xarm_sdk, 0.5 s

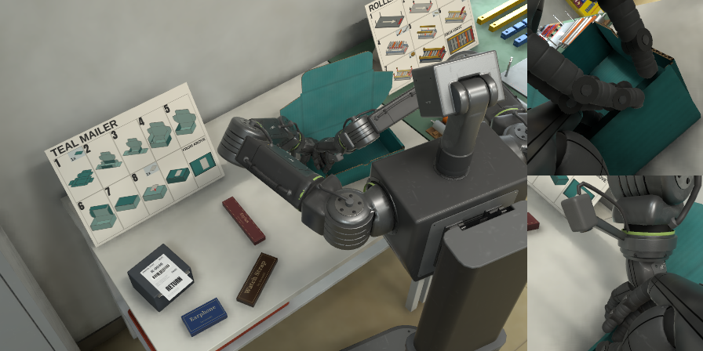R 450 67 89, -9 13 -99, 93 37 -3, 7, tips 13 29 104, 17 50 105, 3 47 104, -11 50 102, -23 52 92. L 511 66 29, 0 0 -100, 0 100 0, 26, tips 12 -20 104, 18 -58 106, 4 -58 105, -11 -59 102, -23 -61 92. Base. Camera -549 598 1391, 61 -22 -76, -39 -92 -5
right.set_servo_cartesian([450.2, 67.0, 89.3, -178.2, -9.0, 111.6])
right.set_gripper_position(77)
right.move_thumb(12.7, 28.7, 104.4)
right.move_index(17.2, 50.1, 105.4)
right.move_middle(3.4, 47.1, 103.7)
right.move_ring(-10.6, 50.4, 102.5)
right.move_little(-23.4, 51.9, 91.6)
left.set_servo_cartesian([511.2, 66.1, 28.9, 179.8, 0.1, 180.0])
left.set_gripper_position(273)
left.move_thumb(12.4, -19.9, 104.4)
left.move_index(17.8, -58.5, 105.5)
left.move_middle(3.7, -58.4, 105.3)
left.move_ring(-10.6, -58.9, 102.1)
left.move_little(-23.2, -60.7, 91.8)
base.move(0.0, 0.0, 0.0)

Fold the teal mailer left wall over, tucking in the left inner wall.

right.set_servo_cartesian([447.5, 66.3, 72.9, -177.6, -9.2, 111.4])
right.set_gripper_position(202)
right.move_thumb(11.6, 26.6, 105.5)
right.move_index(17.2, 50.3, 105.4)
right.move_middle(2.5, 65.6, 110.8)
right.move_ring(-10.6, 50.3, 102.5)
left.set_servo_cartesian([514.4, 66.1, 27.4, 179.8, 0.0, 180.0])
left.set_gripper_position(272)
left.move_thumb(12.4, -19.7, 104.2)
left.move_index(17.9, -58.6, 105.5)
left.move_middle(3.7, -59.3, 105.3)
left.move_ring(-10.5, -59.6, 102.1)
left.move_little(-23.5, -60.1, 91.8)
